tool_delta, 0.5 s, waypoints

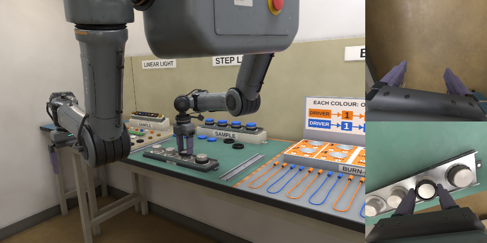R -12 389 1209, 0 100 1, 62 0 -79, 56. L -384 318 894, 0 100 0, -78 0 -63, 94. Base. Camera 450, -1 21 98, 100 6 0

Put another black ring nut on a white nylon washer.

R500500511500500500496 L500501500 B500500500
